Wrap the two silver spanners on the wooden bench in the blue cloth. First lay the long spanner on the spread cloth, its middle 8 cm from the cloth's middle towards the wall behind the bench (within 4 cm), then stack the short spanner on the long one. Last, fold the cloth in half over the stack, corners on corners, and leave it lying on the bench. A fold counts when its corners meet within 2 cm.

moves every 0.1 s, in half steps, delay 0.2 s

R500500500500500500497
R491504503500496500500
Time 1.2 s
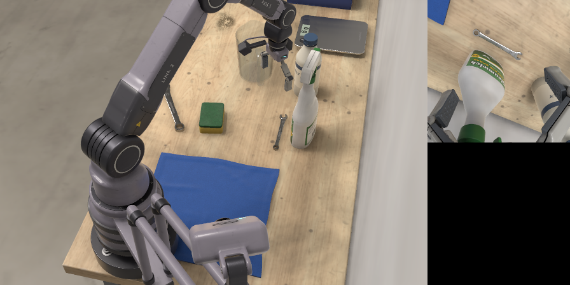C548 R529750532500600500447500585092

R481510507500488500490
R461518515500474500500
R437530523500460500482
R422538529500452500500
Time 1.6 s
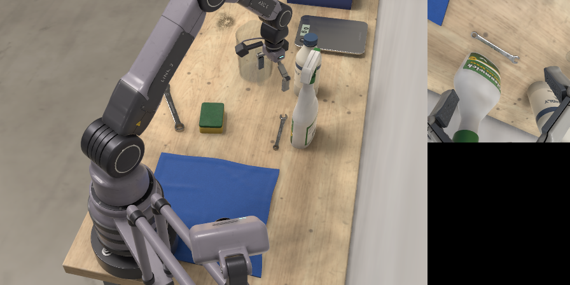C548 R526752533500600500442500581092

R415540532500446500474
R413542531500444500500
R413542531500444500477
R413542533500446500500
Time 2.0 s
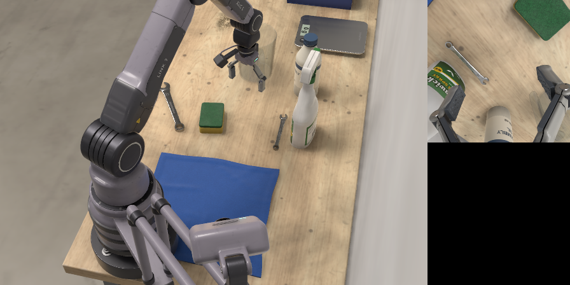C548 R508760540501600500415500553076

R411542533500446500486
R411542531500444502500
R413540533500444502488
R415542534500448500500
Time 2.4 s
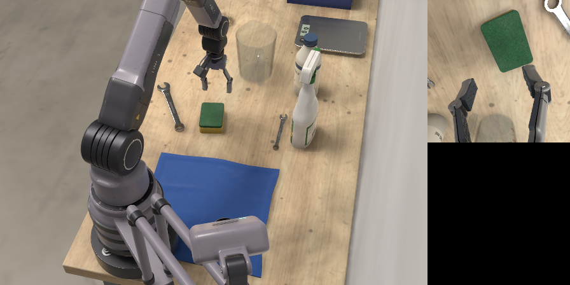C548 R491768546501600500402501519054

R415546532500452500495
R420548529502464500500
R428550526502478500500
R444544521500488500500
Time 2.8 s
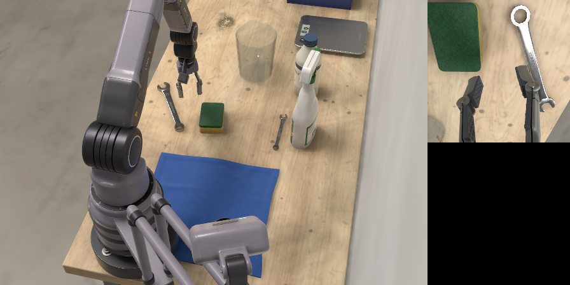C548 R470779554500600500403500475040

R463532514
R480518509
hold
hold
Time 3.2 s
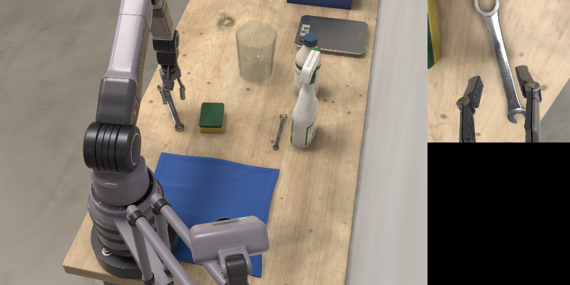C548 R459788558501600500405501468040

R500502500
R497506504
R494514509500502502500
R494522513500504500500
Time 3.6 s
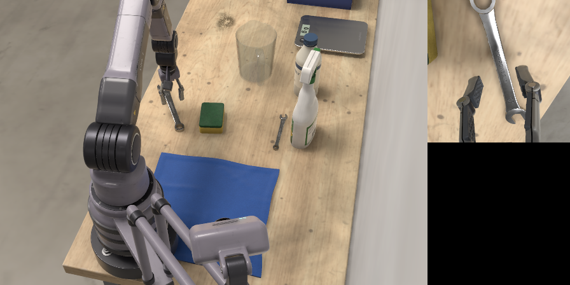C548 R458789558501600500405501468040

R491526517500504500500
R494526513500504500500
R497524506
R500518502
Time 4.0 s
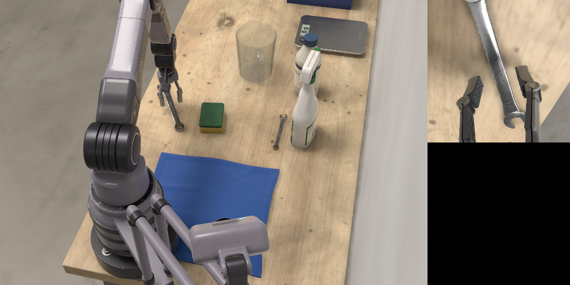C548 R456793561500600500405500470040

R500512502
hold
hold
hold
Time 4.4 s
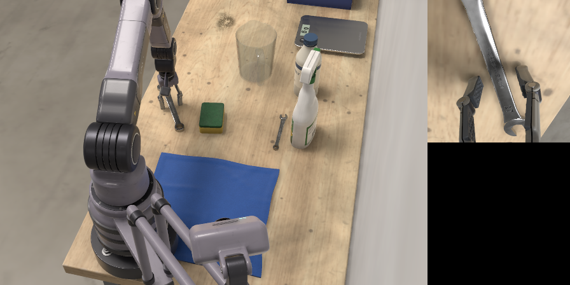C548 R456797562500600500404500471040

R500502498
R500506498
R500510500
R500512500
R500500500
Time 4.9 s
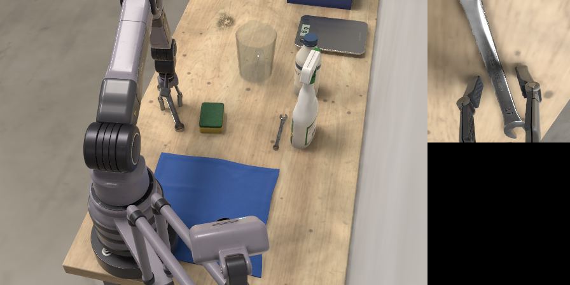C548 R456798562500600500404500471040

hold
hold
hold
hold
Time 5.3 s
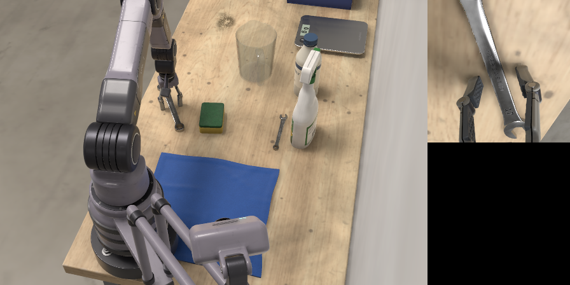C548 R456798562500600500404500471040

hold
R500498502500500500490
R500496502500500500490
R500498500500500500460
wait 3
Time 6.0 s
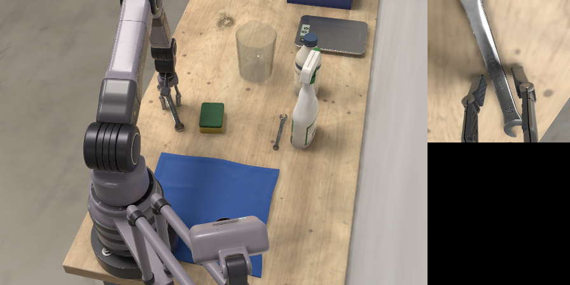C548 R456797562500600500404500471027

R500500500
hold
hold
R501492496
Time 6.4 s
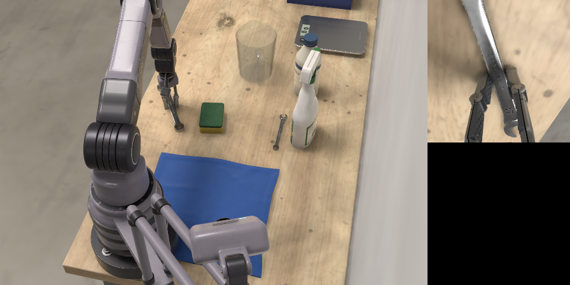C548 R456797562500600500404500471017

R503480492
R508466487
R512456476500502500500
R520456457500506500500
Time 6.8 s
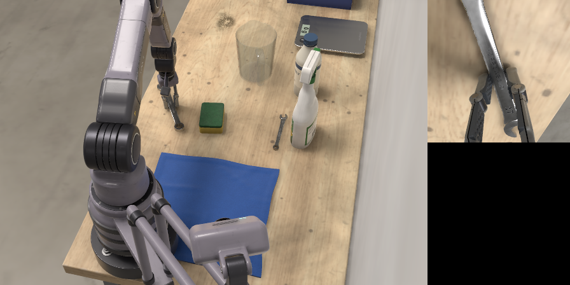C548 R457795561500600500404500471017

R529466438500510500500
R538478421500514500500
R542484410500516500500
R545486406500516500500
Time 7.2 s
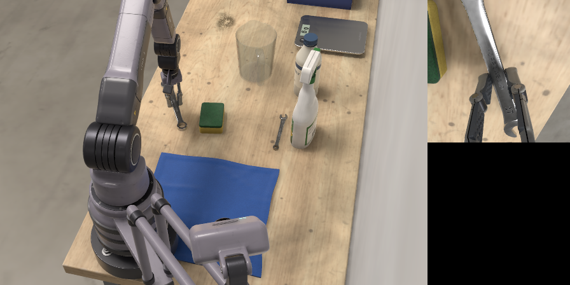C548 R461787552500600500403500475017

R545486408498518500500
R545486408498518500500
R543488406500516500500
R543490406500516500500
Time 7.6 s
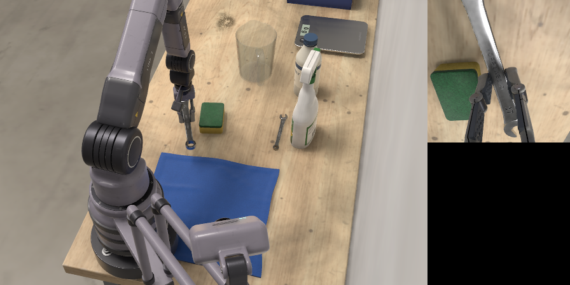C548 R471784531500600500401500488017

R545494408500518500500
R545502408500518500500
R545508406498516500500
R543510406498516500500
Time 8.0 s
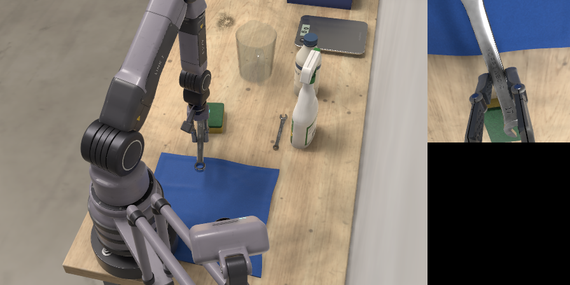C548 R481782511500600501400500501017

R543510406500518500500
R545512408500518500500
R545514408498516500500
R542514412498516500500
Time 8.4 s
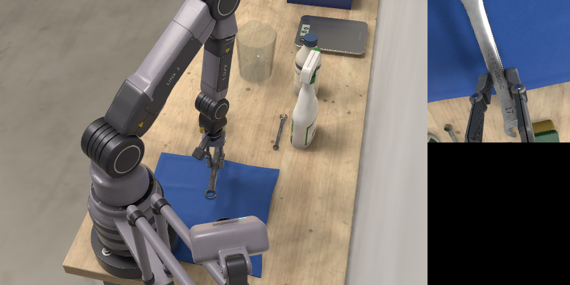C548 R491784490500600501401500514017

R539516417498514500500
R532524435498510500500
R524530454500506498500
R515532470
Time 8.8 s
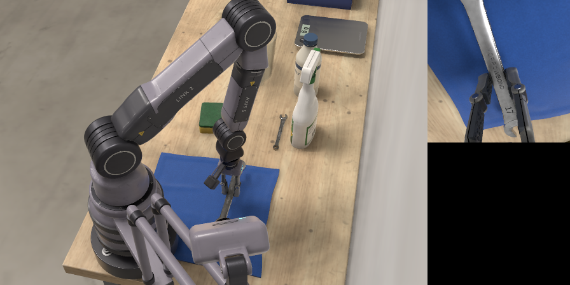C548 R500787470500600500403500526017

R509528483
R505522495
R502516498
R500510500
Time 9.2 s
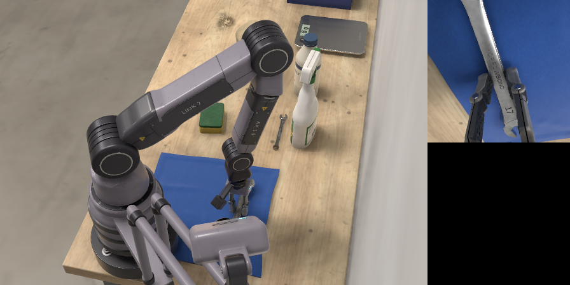C548 R504794463500600500404500529017

R500506500
hold
hold
R500502500500500500516
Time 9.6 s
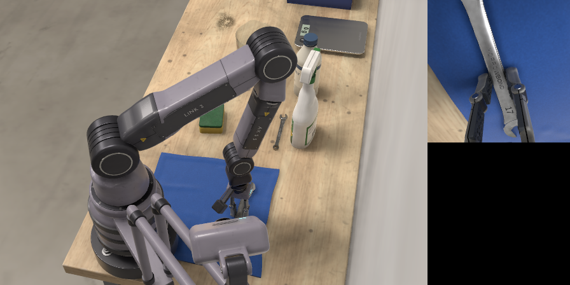C548 R504796462500600500404500529017

hold
R500500500
hold
hold
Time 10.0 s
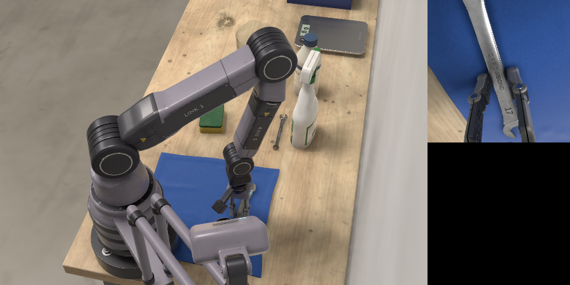C548 R504797462500600500404500529022

hold
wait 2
R501492504
R503482509
R507468517
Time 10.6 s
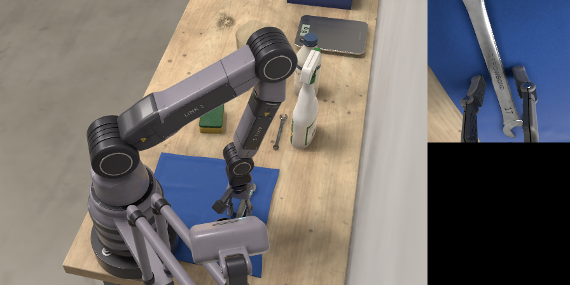C548 R504796462500600500404500529033

R511460528
R518460548
R525466565500498500497
R531474580500496500500
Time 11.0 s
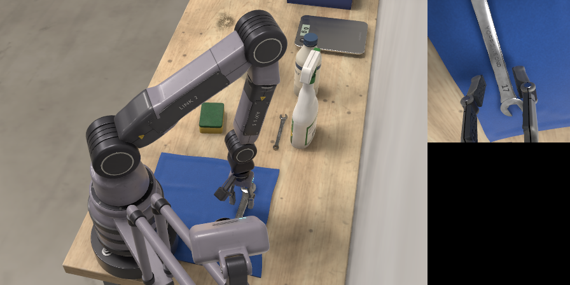C548 R506789468500600500404500529033

R535478589500496502495
R537480592500496500500
R537482592
R537490592500498498500
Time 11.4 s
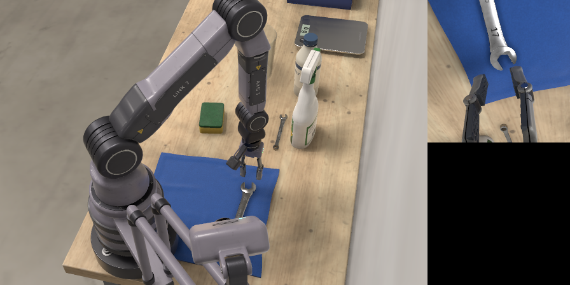C548 R513783486500600500404500526028

R537498592501498496497
R536506594499498494500
R535512591499500494500
R534518585499500494500
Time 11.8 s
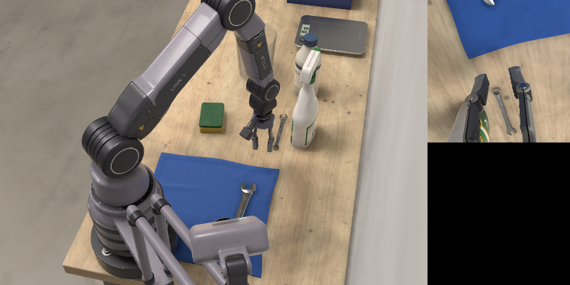C548 R521781506502600499403502525025

R531520577499500494500
R525522563
R522524550500500498500
R516520533500500498500
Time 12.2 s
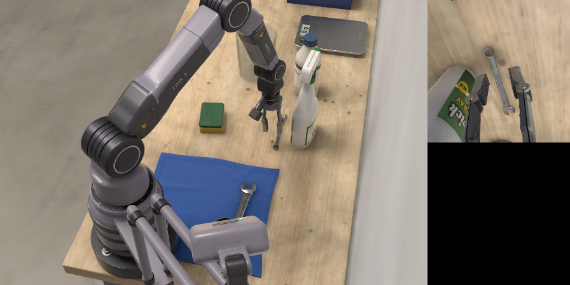C548 R528785525507600498403507525025

R511512520
hold
hold
R500500500
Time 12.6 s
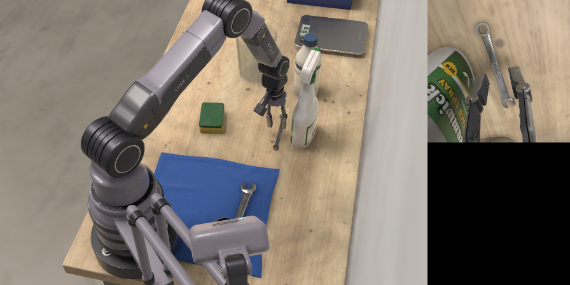C548 R531789531508600498403508525025

hold
R500502502
R501508504
R505514505
R509520508
R510526510502500502500
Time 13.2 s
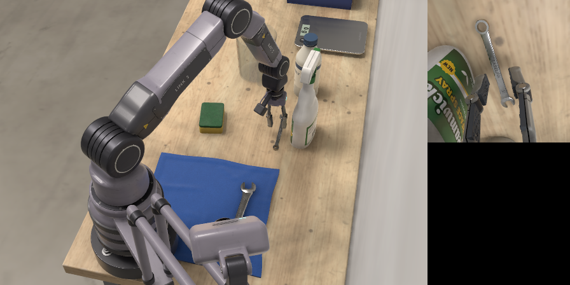C548 R531789532508600498403508525025

R507526507
R504520503
R502516500
R500510500500500502500
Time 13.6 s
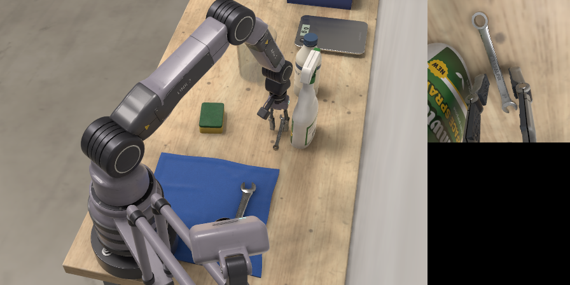C548 R533795534506600499403507525025

R500506500
hold
hold
R500500500500500500475
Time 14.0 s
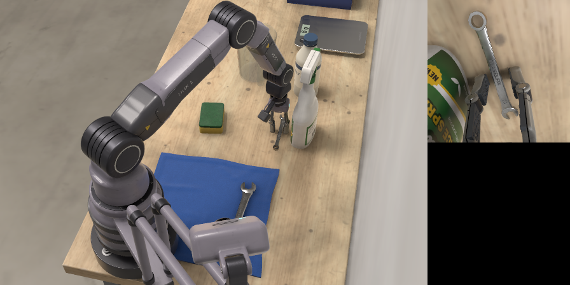C548 R533797534506600498403506525025

hold
hold
hold
hold
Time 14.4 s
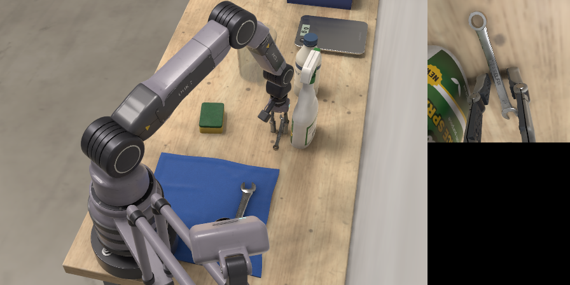C548 R533797534505600498403506525018

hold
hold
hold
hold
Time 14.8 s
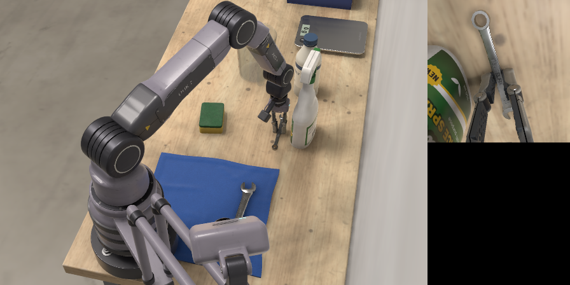C548 R533797534505600498403506525010

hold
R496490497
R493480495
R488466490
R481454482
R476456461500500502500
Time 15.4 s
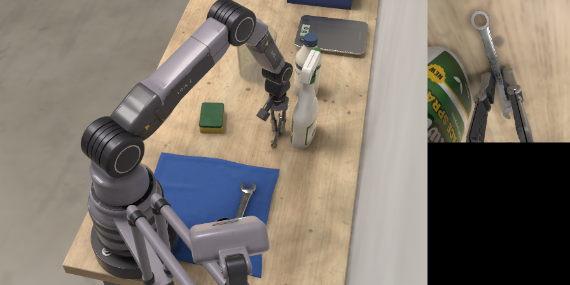C548 R532794533506600499403506525010

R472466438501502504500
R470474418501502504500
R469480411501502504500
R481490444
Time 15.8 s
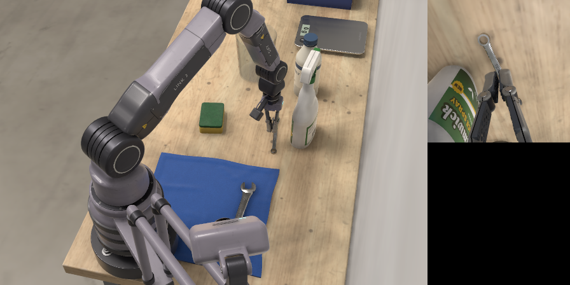C548 R526785522504600499403504525000

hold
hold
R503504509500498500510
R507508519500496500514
